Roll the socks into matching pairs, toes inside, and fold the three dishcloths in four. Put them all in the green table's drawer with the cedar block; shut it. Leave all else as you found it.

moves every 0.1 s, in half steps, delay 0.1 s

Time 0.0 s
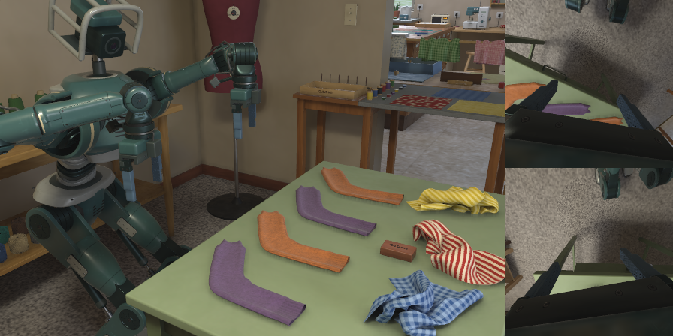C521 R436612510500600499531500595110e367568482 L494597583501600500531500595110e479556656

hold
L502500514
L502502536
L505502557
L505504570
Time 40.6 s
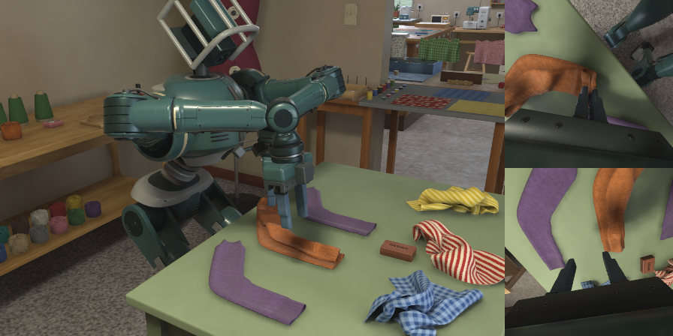C521 R519613469512599492559499581050e436559478 L511630530500600491500509600004e552567597

L532502494 B485494500
L532500494 B485494500
L533500493 B484494499
L533500493 B484493499
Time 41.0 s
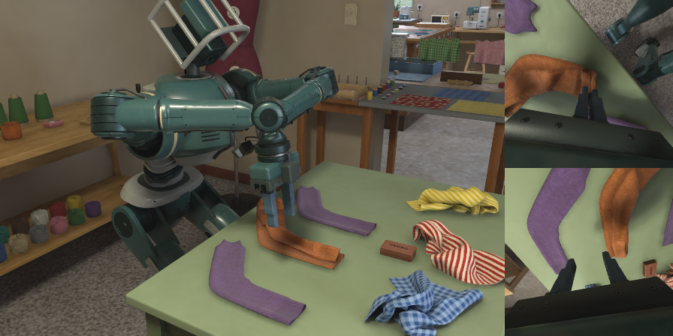C521 R512613470512599492559499581050e429559480 L511630530500600491500509600004e547568600

L533500493 B484493500
L534500494 B484493500
L534502494 B484494500
L533500496 B485494500
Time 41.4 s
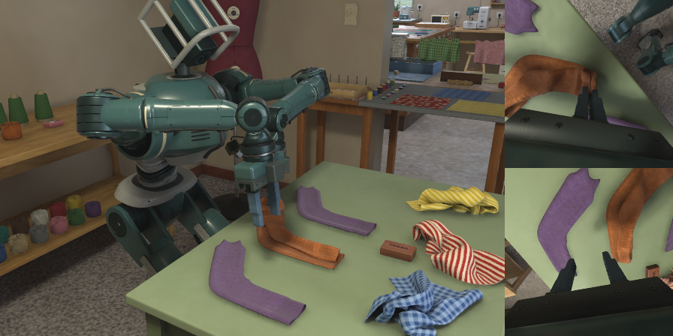C521 R505613471512599492559499581050e422559481 L510630530499600491500509600004e541569603

L532500494 B485494500
L532500494 B486494500
L527500494 B486495500
L526500495 B487495500
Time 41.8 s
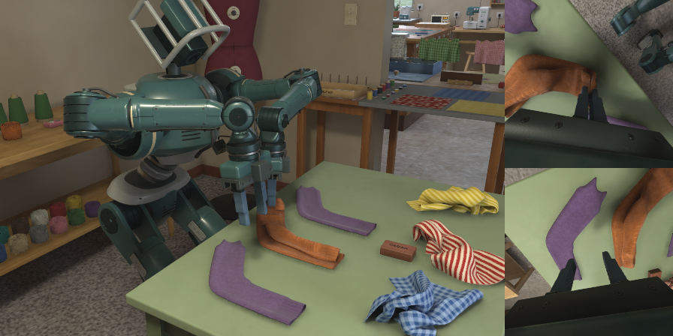C521 R498613473512599492559499581050e416559482 L510630530500600491500509600004e536570605

L526502495 B488495500
L523500495 B490496500
L521500496 B491496500
L518500498 B491497500
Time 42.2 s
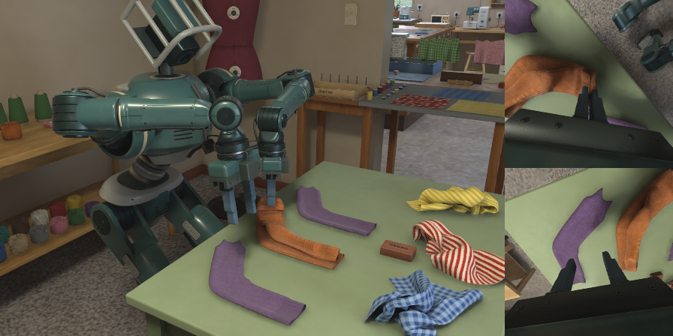C521 R493613474512599492559499581050e411559483 L511630530500600492500508600004e532571607

L515500497 B492497500
L511500498 B494498500
L508500497 B496498500
L506500498 B497499500
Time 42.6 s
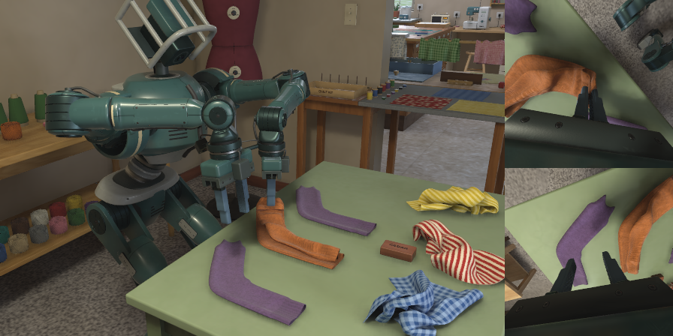C521 R490613475512599492559499581050e408559484 L510630531500600491500509600004e529571608

L504500500
hold
hold
hold
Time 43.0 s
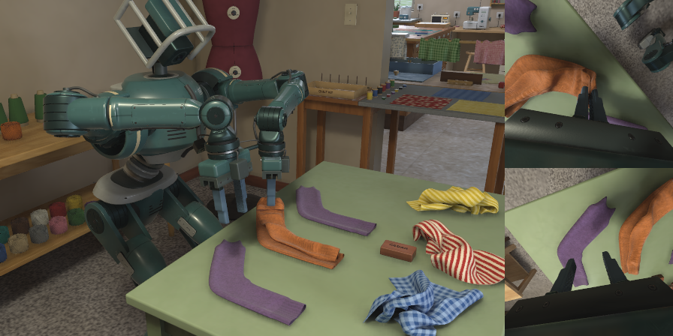C521 R490613475512599492559499581050e408559484 L511630531500600491500509600004e529571608

hold
Re502510496
Re499526491
Re501540487
Re501544487
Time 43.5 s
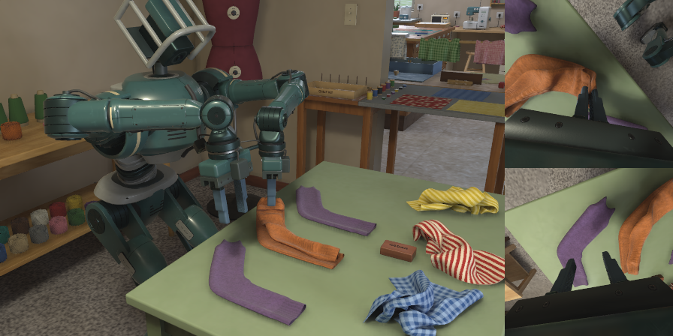C521 R490613475512599492559499581050e408563482 L511630531500600491500509600004e529571608

R499500498e505540490
Re506540491
Re505540492
Re507542493
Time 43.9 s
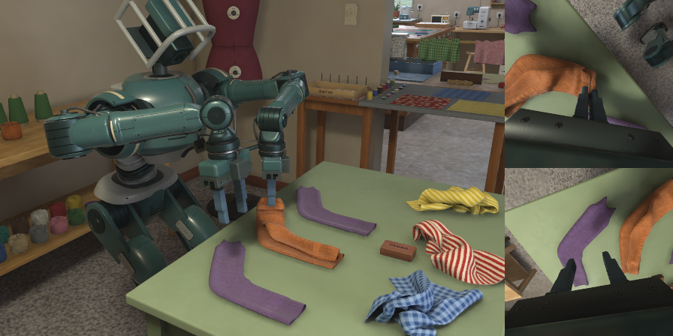C521 R490613475512599492559499581050e409572480 L511630531500600491500509600004e529571608

Re508540495
Re509540496
R500500500e512544497
Re518542498
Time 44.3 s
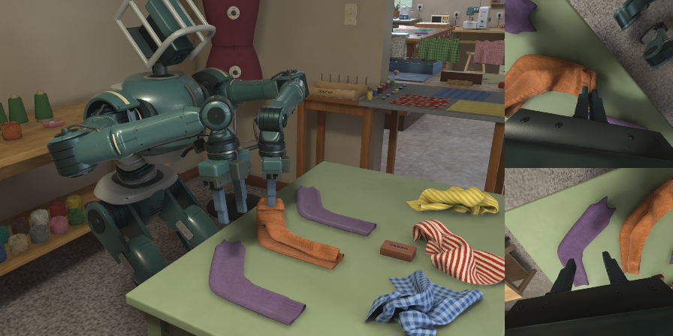C521 R490613475512599492559499580050e411581480 L511630531500600491500509600004e529571608

Re516540499
Re517542501 Le500504500
Re517544504
R499500498498500501500e522540505
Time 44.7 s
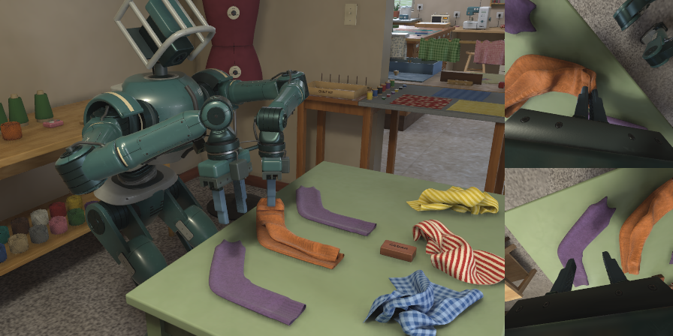C521 R490613475512599493559499580050e414590480 L511630531500600491500509600004e529571608

Re526544507
R501500502498498497500 L500498500
R504498507496494486500 L501492497
R504496509493492478500e456498495 L501492494497500499500
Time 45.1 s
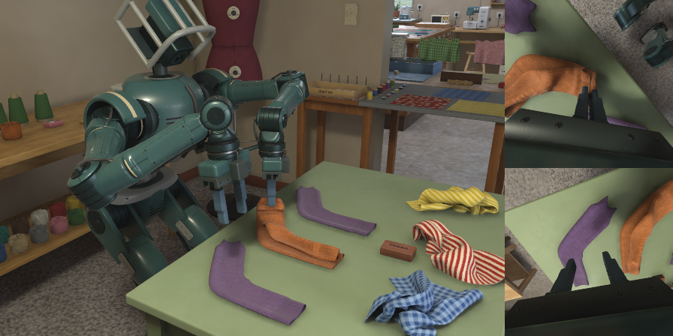C521 R490613475514599491559499581050e416596481 L511630531500600491500509600004e529571608

R504498514492490477500e449494495 L500490493
R504498517492490477500 L500488493497498499500
R505498518494490475500 L500488493
R504496517493490474500 L499486491
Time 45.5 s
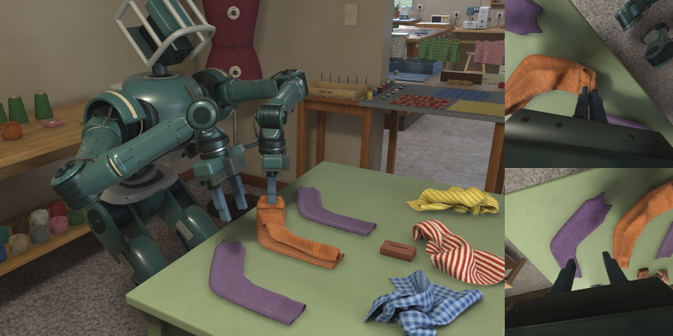C521 R491612478531594488552494585050e406596480 L511628529500599490499510599004e528570608

R505496518494490475500 L499484491498500501500
R504496521492492477500 L499484491497500499500
R504496521492492477500 L502484492497500499500
R504496521493490474500 L501484490497498499500
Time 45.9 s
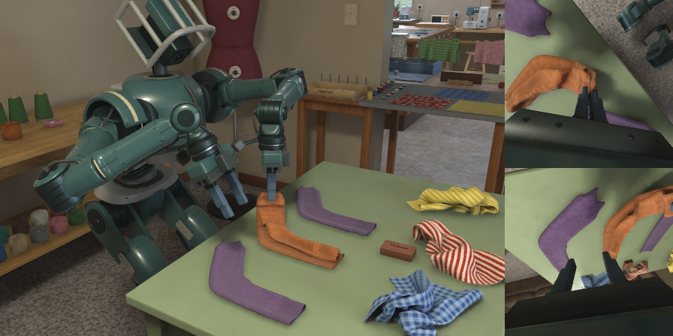C521 R492611482549586485545490589050e397597481 L511625527500599488500512599004e527569607

R505496523494490475500 L501482490
R504494524492490477500 L500482488498500501500
R505494526492490477500 L500482488498500501500
R504496524494490475500 L500482488497500499500
